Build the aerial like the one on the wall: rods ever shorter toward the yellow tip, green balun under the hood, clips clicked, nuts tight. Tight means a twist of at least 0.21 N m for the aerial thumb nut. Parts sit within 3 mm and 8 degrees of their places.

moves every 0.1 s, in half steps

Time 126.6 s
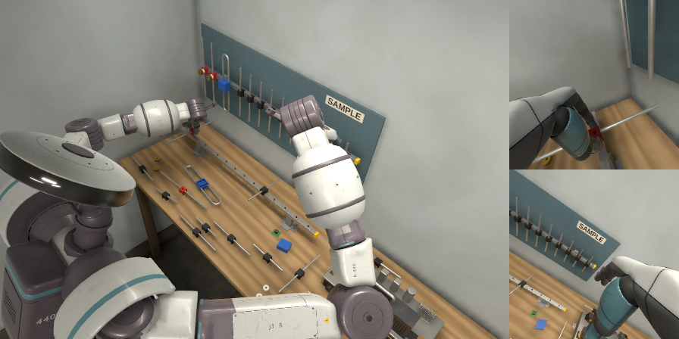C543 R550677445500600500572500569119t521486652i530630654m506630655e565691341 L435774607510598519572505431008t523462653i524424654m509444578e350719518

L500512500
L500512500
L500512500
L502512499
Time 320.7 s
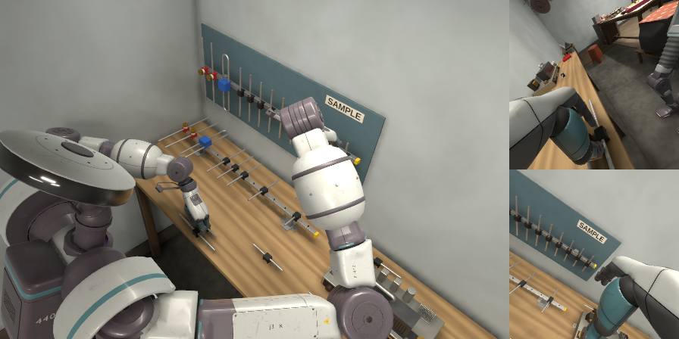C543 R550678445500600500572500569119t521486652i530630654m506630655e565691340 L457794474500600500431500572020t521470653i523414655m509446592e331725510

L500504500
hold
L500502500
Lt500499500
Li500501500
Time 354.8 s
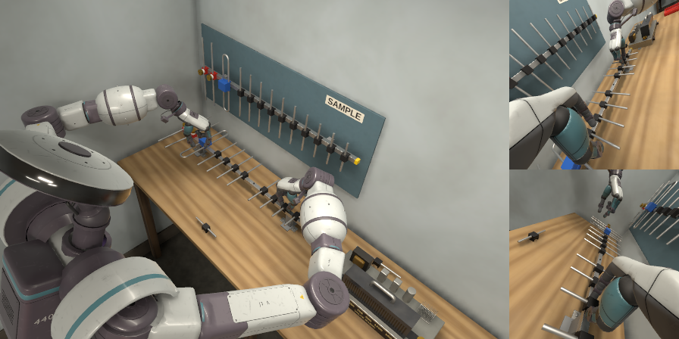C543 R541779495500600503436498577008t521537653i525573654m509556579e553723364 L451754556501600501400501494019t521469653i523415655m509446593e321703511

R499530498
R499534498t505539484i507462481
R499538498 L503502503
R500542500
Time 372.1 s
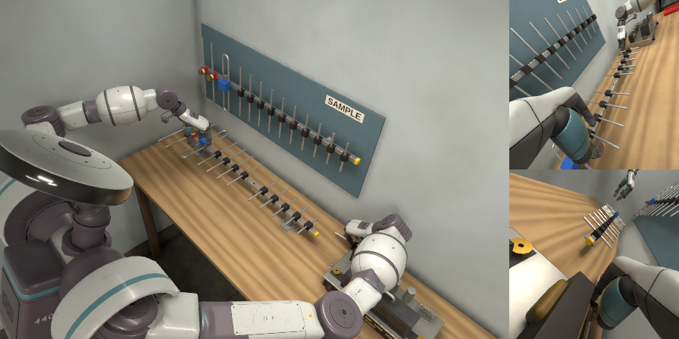C543 R608794462516597516428501569006t520537653i524573654m509554585e558721349 L451755556501600501400501494019t521469653i523415655m509446593e321703511

R460508539
R465508534
R470508528
R481508517
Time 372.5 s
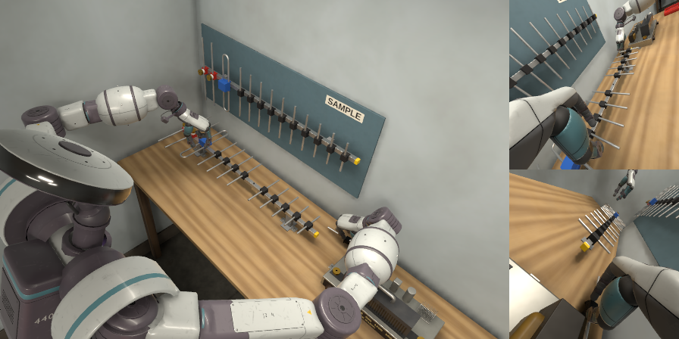C543 R602794468516597516428501569006t520537653i524573654m509554585e558721351 L451755556501600501400501494019t521469653i523415655m509446593e321703511

hold
hold
hold
R500502500500500500500
hold
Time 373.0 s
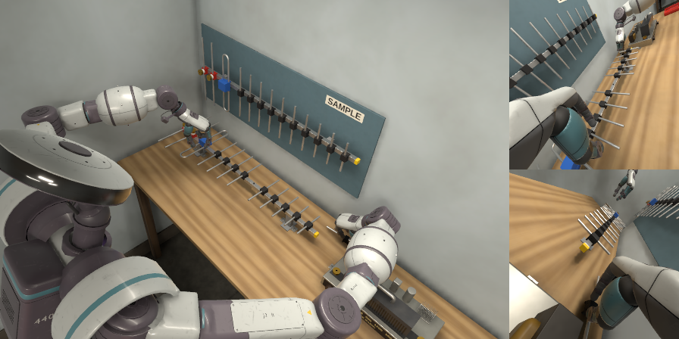C543 R602793468516597516428501569004t520539653i524572653m509554585e558721351 L451755556501600501400501494019t521469653i523415655m509446593e321703511

Ri500497500
R500504500
R500500500t501505499i500496499m500501499
Rt502506499i501495499m500501498
Rt501506499i501494499m500501497
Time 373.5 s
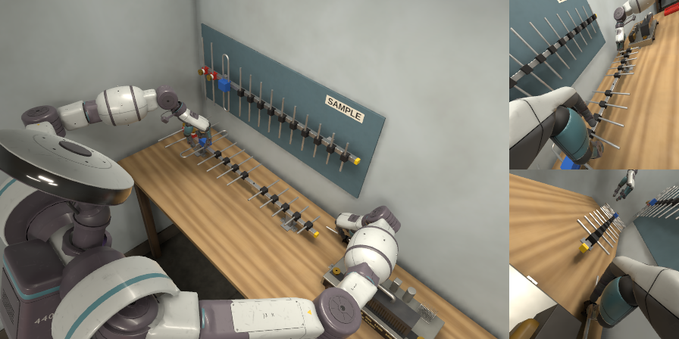C543 R602793468516597516428501569000t521543652i525569653m509555584e558721351 L451755556501600501400501494019t521469653i523415655m509446593e321703511

Ri501495498m500500497
Rt501506498m500500497
R500500500
Rm500501498
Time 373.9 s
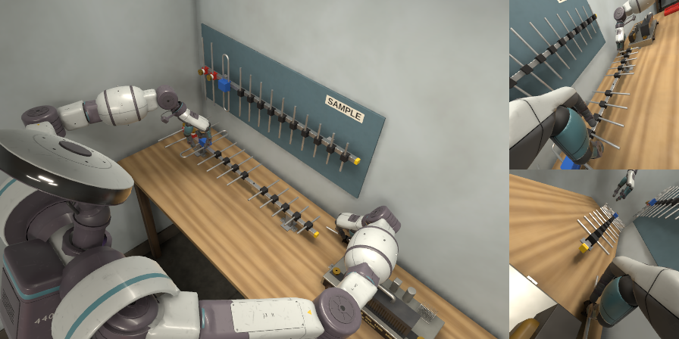C543 R602793468516597516428501569000t521544652i525568653m509555580e558721351 L451755556501600501400501494019t521469653i523415655m509446593e321703511

hold
hold
hold
Rt501502499i500498499m500499501
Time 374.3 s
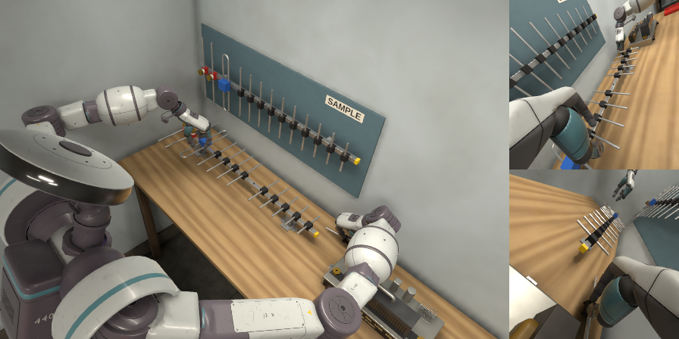C543 R602793468516597516428501569000t521544652i525568653m509556579e558721351 L451755556501600501400501494019t521469653i523415655m509446593e321703511

Rt501494500i499507501m500499506
Rt500487502i498515502m500499506
Rt500486502i498517502m500499510
hold
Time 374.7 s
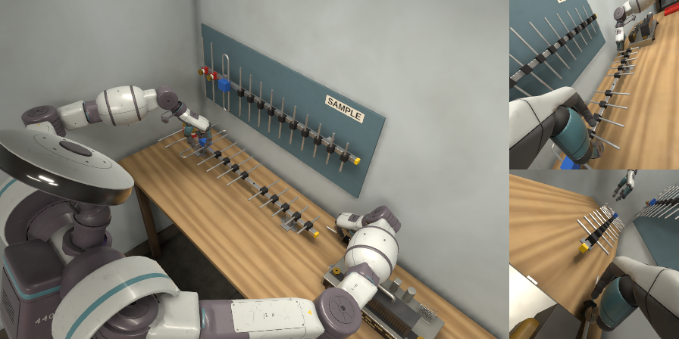C543 R602793468516597516428501569014t522534653i523582655m509555586e558721351 L451755556501600501400501494019t521469653i523415655m509446593e321703511

Ri499504500m500500506
Rt500499500
Rm500500502
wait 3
R500502500t500498500i500502500
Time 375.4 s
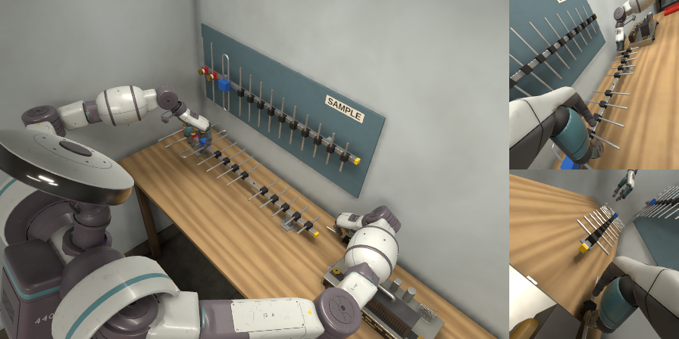C543 R602793468516597516428501569020t522530653i522586655m509554593e558721351 L451755556501600501400501494019t521469653i523415655m509446593e321703511

R497500499501500502500t500496500i500504500
R497478499499504503500
R500456500499510503500
R503460501497528503500
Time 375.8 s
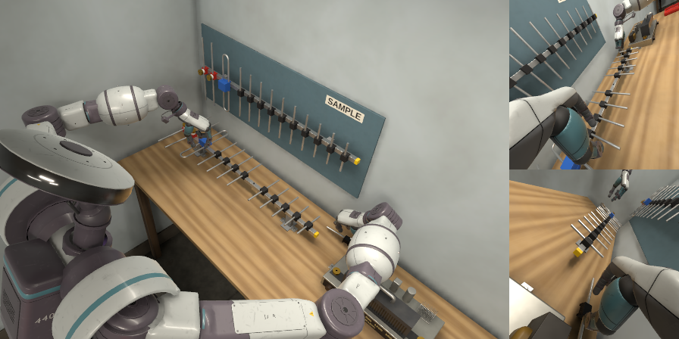C543 R602788468515598515430500571025t521526653i522590655m509554593e559719350 L451755556501600501400501494019t521469653i523415655m509446593e321703511

R501482502496548506500
R503494503497558508500e512486456
R506494504499558509500
R507496501501558508500
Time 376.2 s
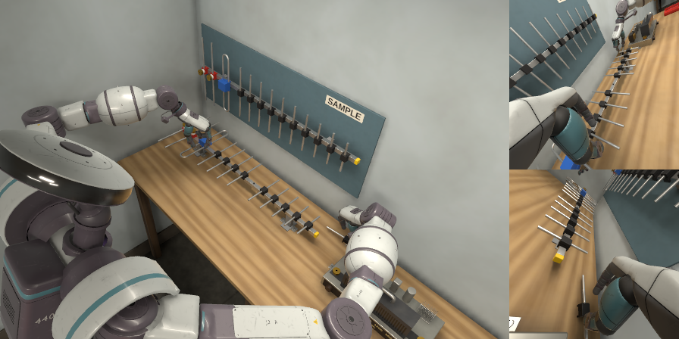C543 R602786469514599506467499594026t521526653i522590655m509554593e561716342 L451755556501600501400501494019t521469653i523415655m509446593e321703511

R505496502501560508500
R505496502501560508500e508476473
R505494502503558507500
R505496502503558507500
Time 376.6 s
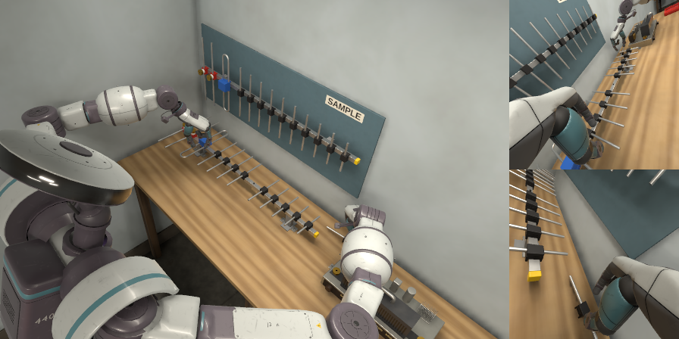C543 R603785469510600502505498600026t521526653i522590655m509554593e562712336 L451755556501600501400501494019t521469653i523415655m509446593e321703511

R505498502505558507500
R507496501505560507500
R506500500505558507500
R504506500507552506500e498504501
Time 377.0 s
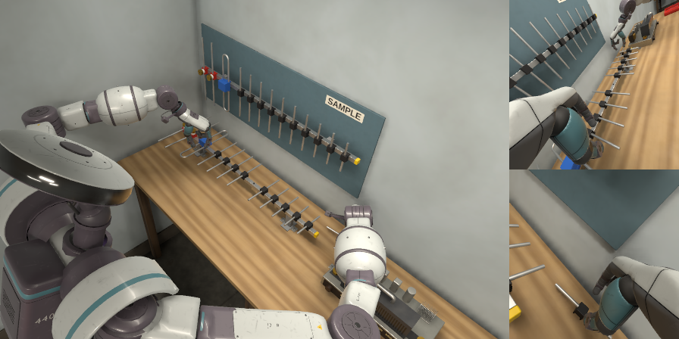C543 R605784469504600502550496586026t521526653i522590655m509554593e563711335 L451755556501600501400501494019t521469653i523415655m509446593e321703511

R503514501506542504500
R501510502503524501500
hold
hold
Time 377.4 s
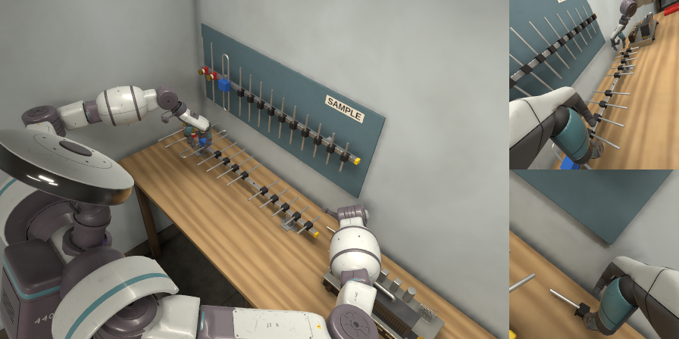C543 R605786469503600503563495578026t521526653i522590655m509554593e562712335 L451755556501600501400501494019t521469653i523415655m509446593e321703511

hold
R498524501500502500500t500503500i500498500
R496546502t500507500i500495500
R496554500i500495500
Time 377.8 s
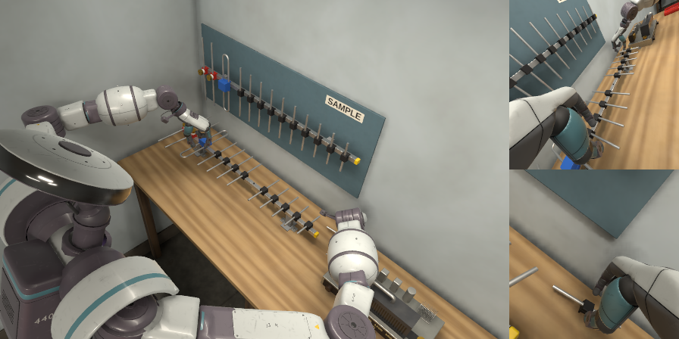C543 R604792469503600503563495577020t522530653i523587655m509554593e562715336 L451755556501600501400501494019t521469653i523415655m509446593e321703511

R500538500t500505500i500495500
R500520500t500504500i501495500
Rt500504500i501495500
Rt500504500i501495500
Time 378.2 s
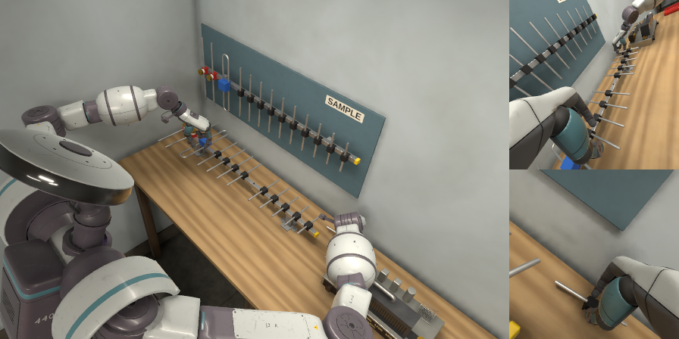C543 R604796469503600503563495577011t522536653i523581655m509554593e561717337 L451755556501600501400501494019t521469653i523415655m509446593e321703511

Rt499505500i500495500
R500502500t499505500i500495500
R500498500t501507498i501493498m500500499
R499482498t503522492i504478492m500500497e506484498
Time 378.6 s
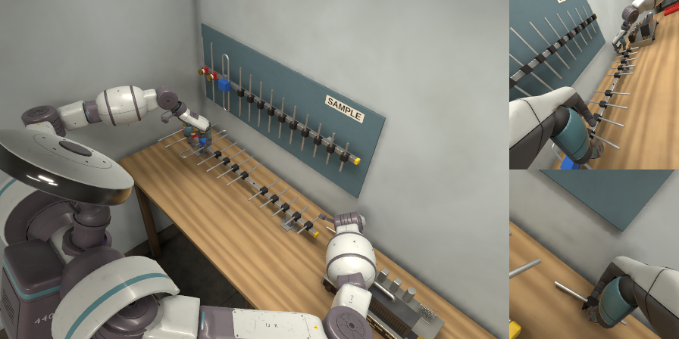C543 R604796469503600503563495577008t521538654i523578655m509554593e561717337 L451755556501600501400501494019t521469653i523415655m509446593e321703511

R494462496t505536485i507465484m500499496
R475450476t505540482i507463482m500500496
R454446458i507462482m500500496
R455422469500494500500m500500496
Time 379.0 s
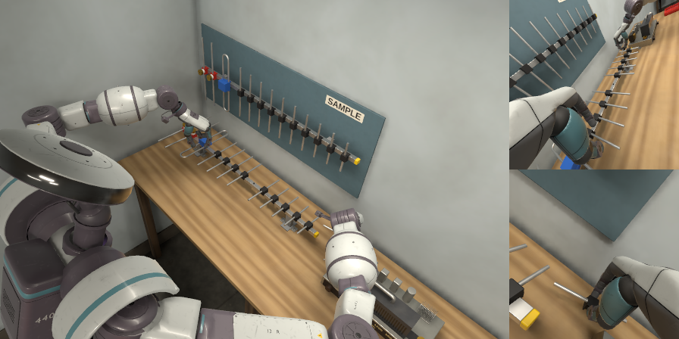C543 R599787465504600504563495577005t521540653i524577655m509554588e562713329 L451755556501600501400501494019t521469653i523415655m509446593e321703511

R459402500498488501500m500500496e510454483
R443416535497478499500i506461481m500500496e509458516
R419448560497470497500e504474535
R406476570497464497500t509538483m500500496e499490550
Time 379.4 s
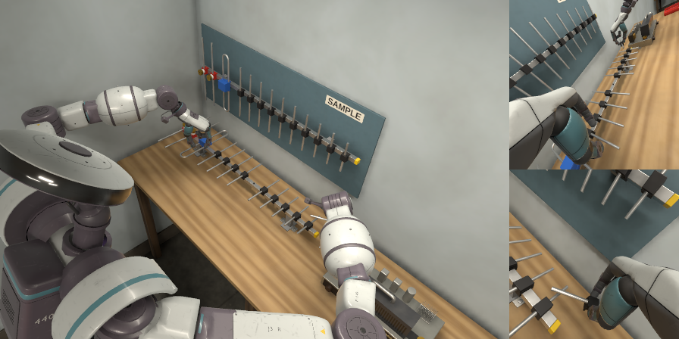C543 R584770472505600503548495587005t518541652i525577655m509554583e564706330 L451755556501600501400501494019t521469653i523415655m509446593e321703511

R406486570497460497500e497494555
R407492567498456496500e496498558
R408494565498456496500t509538483m500502498e494498559
R408494565498456496500e492498560
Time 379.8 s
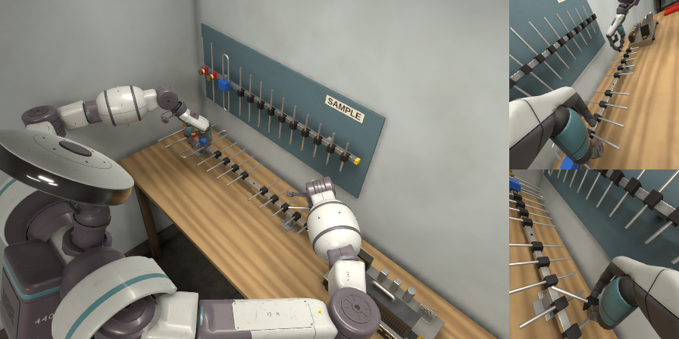C543 R565768486508600503519495598006t519540652i525577655m509555579e563705342 L451755556500600501400501494019t521469653i523415655m509446593e321703511

R410494564500454496500e491498562
R410496564500454496500e488500564
R412494563502454495500e485500567
R410494564502454495500t510539483e481502569
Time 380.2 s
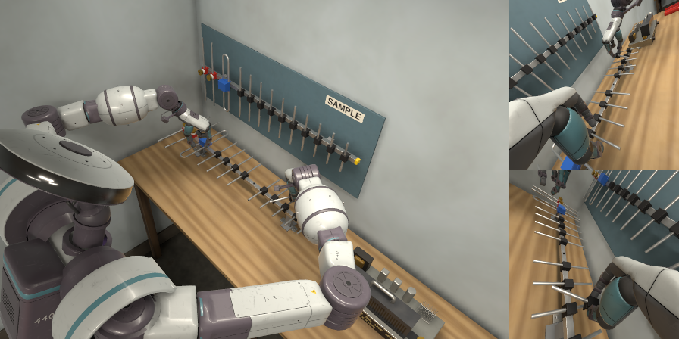C543 R546767499511599507484495599006t519540652i525577655m509556579e561704356 L451755556501600501400501494019t521469653i523415655m509446593e321703511

R412498563500456496500e478506572
R408496565503456497500e473508576
R408496565503456497500e470510578
R408496565503460497500e464512580
